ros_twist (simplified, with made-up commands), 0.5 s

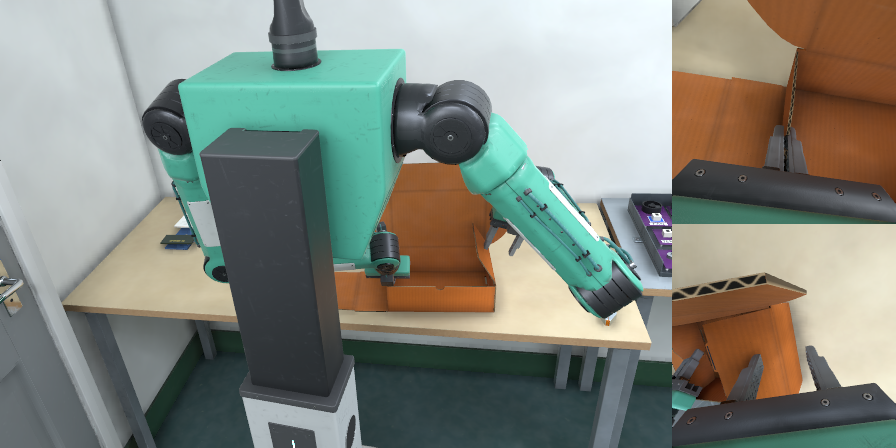R 463 -327 125, 6 32 -95, 15 -94 -31, 55. L 400 -53 36, 57 9 -82, 15 -99 0, 3. Base. Camera -790 -344 925, 82 29 -50, 29 -95 -9

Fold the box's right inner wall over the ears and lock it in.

right_twist: {linear: {x: -0.008, y: 0.056, z: -0.062}, angular: {x: -0.16, y: -0.32, z: -0.06}}
right_gripper: {position: 0.055}
left_twist: {linear: {x: 0.000, y: 0.000, z: 0.000}, angular: {x: 0.00, y: 0.00, z: 0.00}}
left_gripper: {position: 0.000}
cmd_vel: {linear: {x: 0.000, y: 0.000}, angular: {z: 0.000}}
